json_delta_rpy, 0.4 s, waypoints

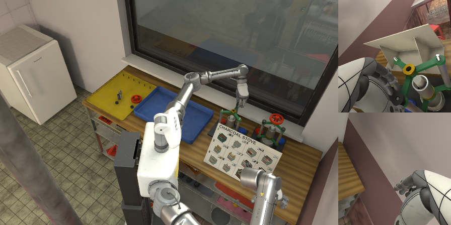R 534 -176 1254, 0 0 -100, 100 0 0, 104, tips 9 -10 133, 25 112 135, 6 113 135, -11 113 131. L 520 627 1038, 0 0 -100, -27 96 0, 29, tips 15 -28 134, 26 -73 135, 6 -73 135, -11 -47 60. Base. Camera 160 -739 2407, -6 67 -74, 100 8 -1

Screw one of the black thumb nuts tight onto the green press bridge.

{"right": {"position": {"x": -1.4, "y": 0.0, "z": 0.7}, "thumb": {"thumb_x": 0.0, "thumb_y": 0.1, "thumb_z": 0.0}, "middle": {"middle_x": 0.1, "middle_y": 0.0, "middle_z": 0.0}, "ring": {"ring_x": -0.1, "ring_y": 0.0, "ring_z": 0.0}}, "left": {"position": {"x": -2.5, "y": 1.1, "z": 0.2}, "rotation": {"roll": 0.0, "pitch": -0.4, "yaw": 48.1}, "grip": 0.27, "thumb": {"thumb_x": 0.2, "thumb_y": -2.0, "thumb_z": -0.4}, "index": {"index_x": 0.1, "index_y": 0.3, "index_z": 0.0}, "middle": {"middle_x": 0.0, "middle_y": 0.3, "middle_z": -0.1}, "ring": {"ring_x": 0.0, "ring_y": 0.6, "ring_z": 0.4}}}
